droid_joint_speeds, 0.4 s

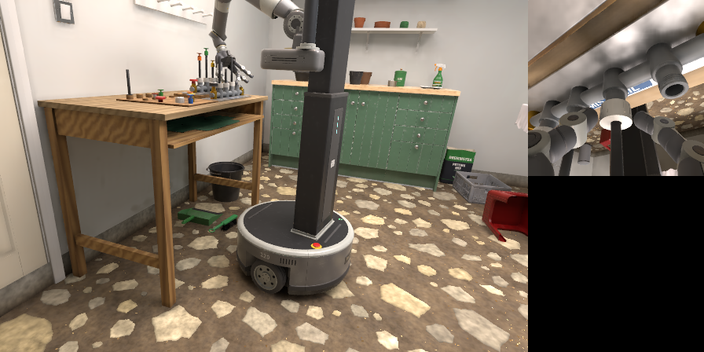R joints -12 55 -41 89 1 97 46, 519 -118 932, -48 16 -86, -40 -92 5, 42, tips 0 -34 176, 30 124 158, 0 31 178, -30 125 157. Torso joints 802. Base. Camera -606 1357 999, 49 -81 -32, -85 -52 5

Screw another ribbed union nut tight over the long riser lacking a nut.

[0.00, 0.00, 0.00, 0.00, 0.00, 0.00, 0.00, 0.78, 0.000, 0.012, 0.000, 0.000, 0.000, 0.000, 0.000, -0.010, 0.003, 0.000, 0.000, 0.000, 0.000, 0.000, 0.000, 0.000]
